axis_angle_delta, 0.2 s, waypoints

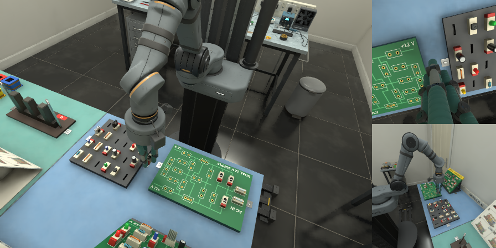R 540 -11 900, 0 -1 -100, 50 -87 0, 19. Base. Camera 843 193 1466, -65 -20 -73, -39 92 9

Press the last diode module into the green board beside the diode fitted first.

position: 0.0 6.7 0.0; rotation: 0.82 0.58 0.05 0.5; gripper: 0.0
base: 0.0 0.0 0.0
